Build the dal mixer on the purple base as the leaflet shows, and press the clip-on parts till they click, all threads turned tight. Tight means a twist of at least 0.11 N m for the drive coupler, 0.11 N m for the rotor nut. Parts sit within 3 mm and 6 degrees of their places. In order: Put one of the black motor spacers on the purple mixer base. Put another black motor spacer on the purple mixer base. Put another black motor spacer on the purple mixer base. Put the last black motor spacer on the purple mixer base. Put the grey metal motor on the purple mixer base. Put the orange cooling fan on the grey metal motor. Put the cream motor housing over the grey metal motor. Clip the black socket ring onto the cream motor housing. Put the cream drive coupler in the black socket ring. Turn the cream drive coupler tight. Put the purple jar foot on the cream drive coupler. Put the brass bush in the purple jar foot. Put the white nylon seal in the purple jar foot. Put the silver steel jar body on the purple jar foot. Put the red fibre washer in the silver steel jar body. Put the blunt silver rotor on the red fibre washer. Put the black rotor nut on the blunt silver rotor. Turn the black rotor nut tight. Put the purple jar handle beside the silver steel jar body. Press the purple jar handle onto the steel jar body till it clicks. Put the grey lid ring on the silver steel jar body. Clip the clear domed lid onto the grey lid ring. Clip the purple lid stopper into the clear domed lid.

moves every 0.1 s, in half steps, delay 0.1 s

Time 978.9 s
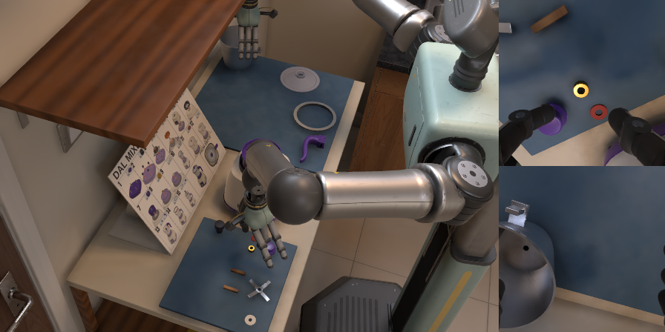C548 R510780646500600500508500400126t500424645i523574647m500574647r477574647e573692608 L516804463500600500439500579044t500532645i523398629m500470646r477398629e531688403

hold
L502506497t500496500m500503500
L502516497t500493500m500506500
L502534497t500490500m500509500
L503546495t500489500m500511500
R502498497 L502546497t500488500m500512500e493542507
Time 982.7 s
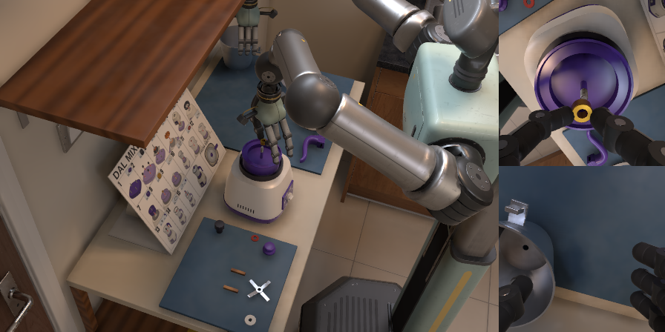C548 R510780647500600500508500400082t500449645i523549647m500549647r477549647e573692608 L522759511500600500439500579012t500516644i523423645m500486645r477422645e538665440

hold
hold
R506496492 L502500494
R506496492
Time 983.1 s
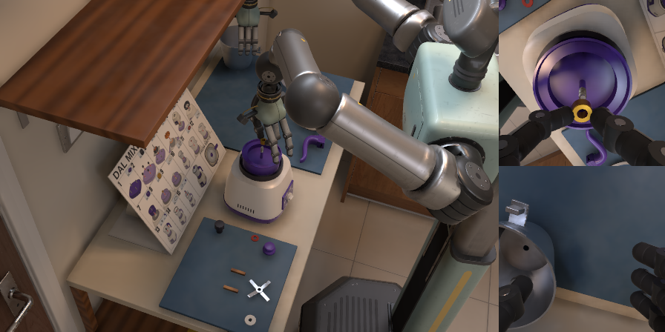C548 R510780646500600500508500400082t500449645i523549647m500549647r477549647e574692608 L522759511500600500439500579012t500516644i523423645m500486645r477422645e538665440

R505496493
hold
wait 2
L500502497
L500508497
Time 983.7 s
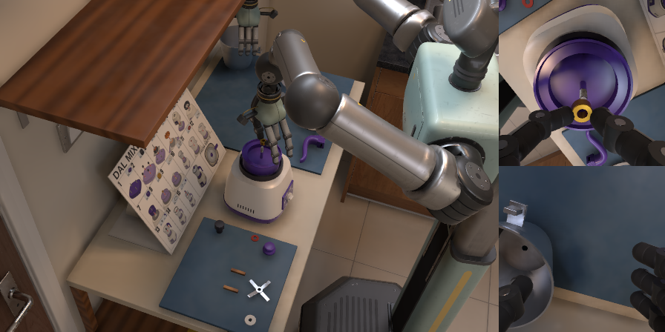C548 R510780646500600500508500400082t500449645i523549647m500549647r477549647e574692609 L521760510500600500439500579012t500516644i523423645m500486645r477422645e538665440

L501516498
L501520498
L501516498
L502510497
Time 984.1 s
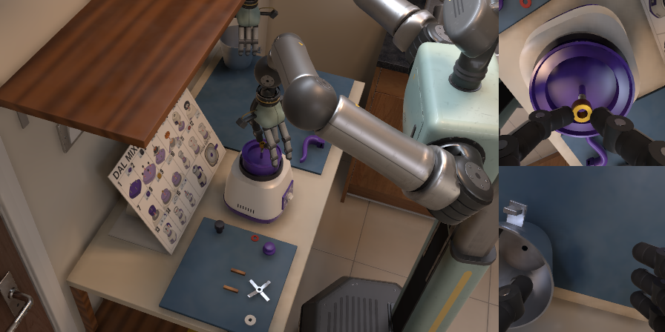C548 R510780646500600500508500400082t500449645i523549647m500549647r477549647e574692609 L521763511500600500439500579012t500516644i523423645m500486645r477422645e537668441

hold
hold
hold
hold
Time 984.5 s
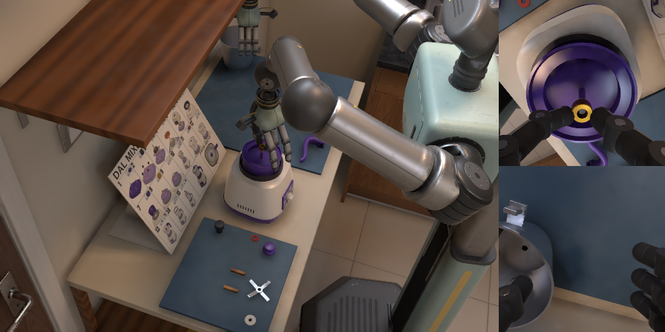C548 R510780646500600500508500400082t500449645i523549647m500549647r477549647e574692609 L521764510500600500439500579012t500516644i523423645m500486645r477422645e537668441

hold
L501498498
hold
hold
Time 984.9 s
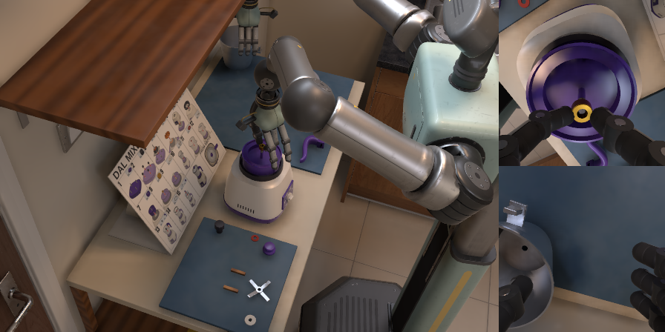C548 R510780646500600500508500400082t500449645i523549647m500549647r477549647e574692609 L521764511500600500439500579012t500516644i523423645m500486645r477422645e537668441

L504504498
L504512498
L502524497
L502534497
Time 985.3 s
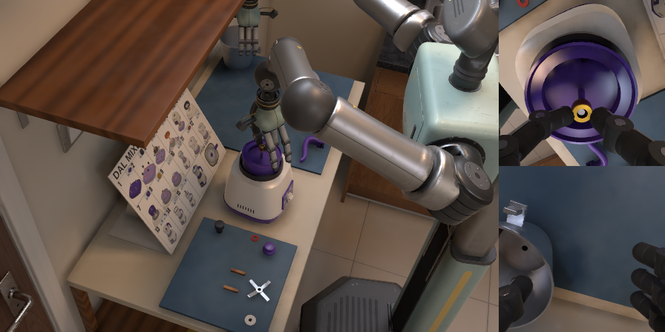C548 R510780646500600500508500400082t500449645i523549647m500549647r477549647e574692609 L521766511500600500439500579012t500516644i523423645m500486645r477422645e536670441

L501532498
L503526500
L504516498
L502508497
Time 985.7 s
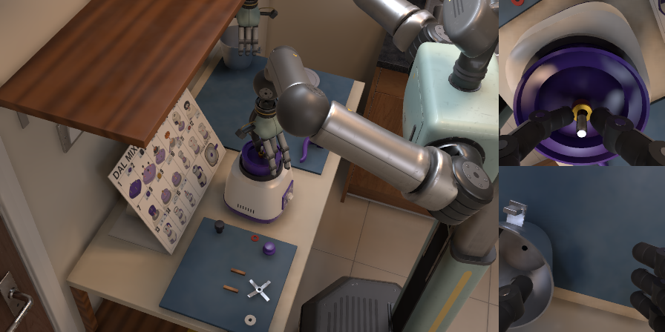C548 R510780646500600500508500400082t500449645i523549647m500549647r477549647e574692609 L521773511500600500439500579012t500516644i523423645m500486645r477422645e535673442

hold
hold
hold
Lt500496499m500505499
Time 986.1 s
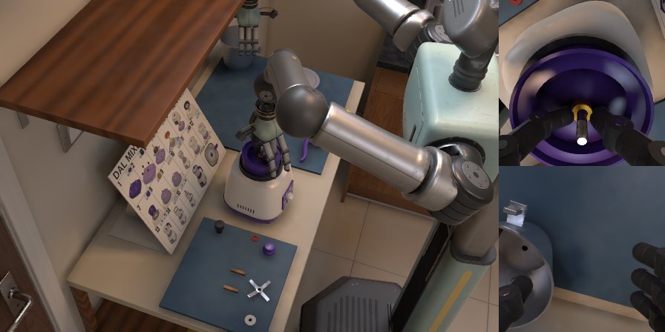C548 R510780646500600500508500400082t500449645i523549647m500549647r477549647e574692609 L521774511500600500439500579012t500516644i523423645m500486645r477422645e534674442

Lt500499500m500501500
Lt500501500m500499500
hold
Lt500501499m500500499
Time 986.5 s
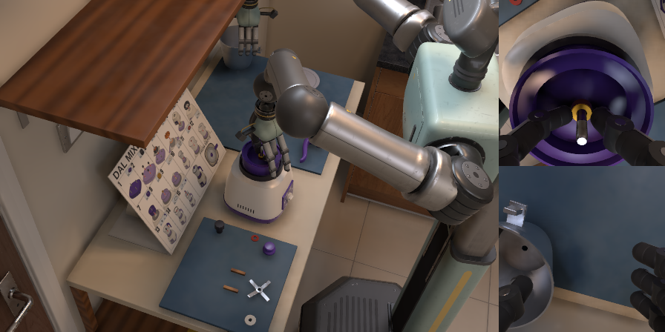C548 R510780646500600500508500400082t500449645i523549647m500549647r477549647e574692609 L521774511500600500439500579015t500517645i523423645m500484646r477422645e534674442

Lt500502500m500499500
Lt500506500i500498499m500495500r500498499
Lt500509500i500487493m500492500r500488494
Li500481489m500493501r500483491
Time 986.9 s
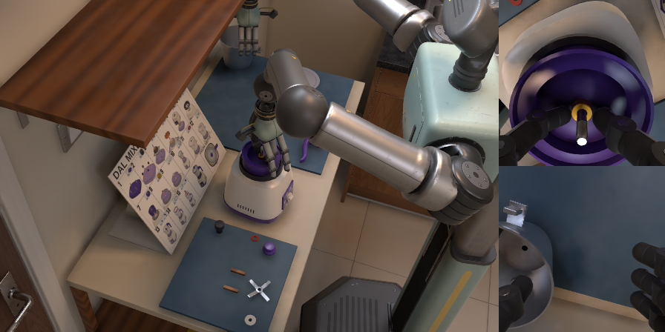C548 R510780646500600500508500400082t500449645i523549647m500549647r477549647e574692609 L521774511500600500439500579018t500519644i523423645m500483646r477422645e534674442

Li500481488m500495501r500484490
Li500487491r500488491
Li500493494r500493494
Li500496496r500491493
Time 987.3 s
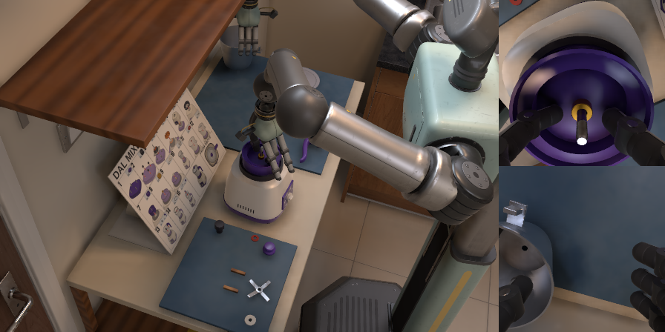C548 R510780646500600500508500400082t500449645i523549647m500549647r477549647e574692609 L521774511500600500439500579032t500526644i523400632m500476646r477405635e534674442

Li500497497m500498500
L502498497i500498498r500496496
hold
L502490497t500500501
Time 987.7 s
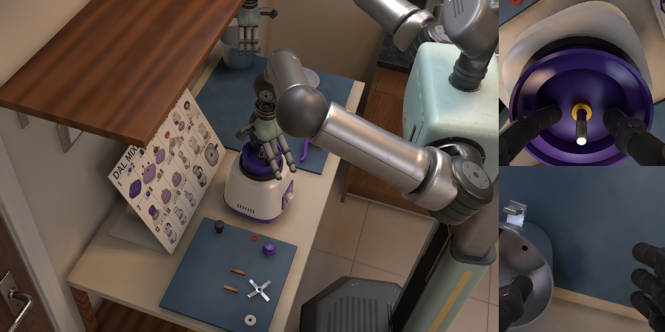C548 R510780646500600500508500400082t500449645i523549647m500549647r477549647e574692609 L521774511500600500439500579033t500527644i523401633m500476646r477398629e534674442

L502478497
L502456497i500495495
L501430498
L501424481500492500500
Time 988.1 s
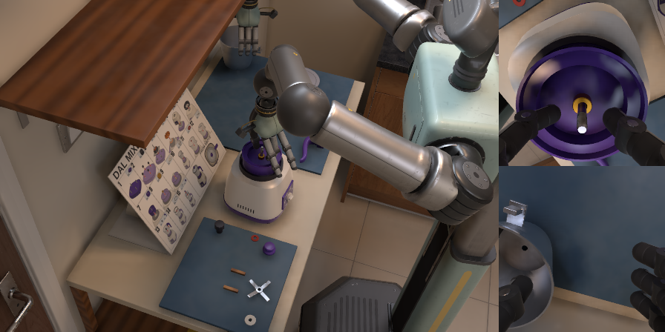C548 R510780646500600500508500400082t500449645i523549647m500549647r477549647e574692609 L521767511500600500439500579034t500527645i523402634m500475646r477397629e536669441

L501444450500478500500e510468455
L497480417500466500500
L496522392500454500500
L496550382501448498500
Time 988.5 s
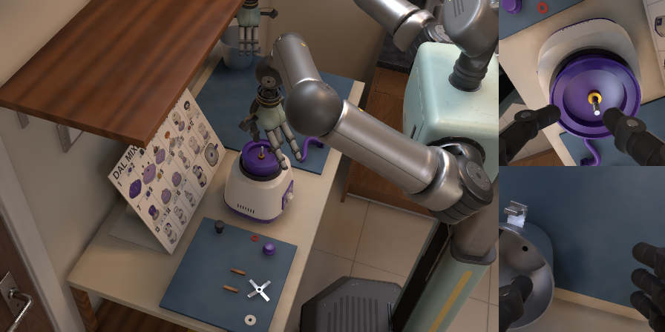C548 R510780646500600500508500400082t500449645i523549647m500549647r477549647e574692609 L521759499499600500425499566034t500527645i523402633m500475646r477397629e536666425

L495558379501446498500
L496556382500448500500e498538403
L499556384498448499500e506536406
L499556384498448499500e512540408
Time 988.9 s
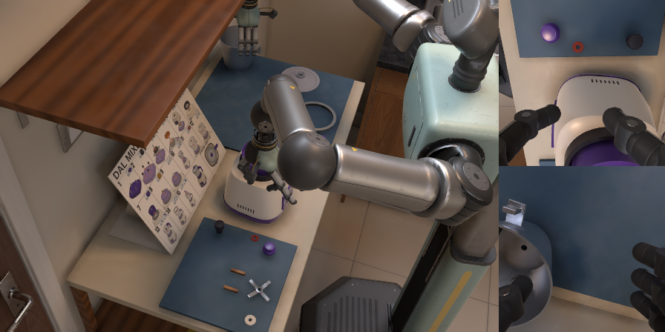C548 R510780646500600500508500400082t500449645i523549647m500549647r477549647e574692609 L519771472500600501405500531034t500527645i523402633m500475646r477397629e535675402

L496558382500448500500
L495558379500448500500
L496558382500448500500
L496560382500448500500
